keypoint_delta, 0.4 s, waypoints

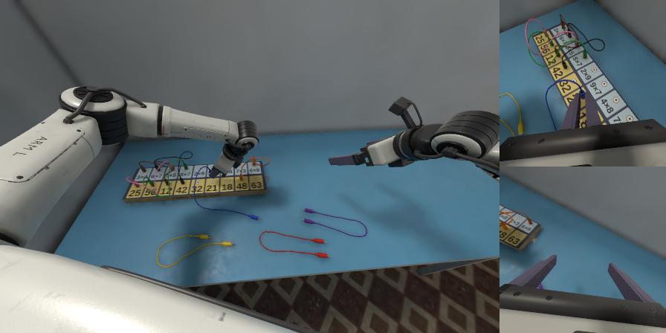R 322 362 380, -8 76 65, 93 -18 32, 128. L -138 495 410, -50 85 19, 32 -3 95, 12. Base. Head 14 48. Camera 589, 0 74 67, 100 0 0

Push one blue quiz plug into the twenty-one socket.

R500500500499499500499499500 L501523502485494488492492511 B500500500
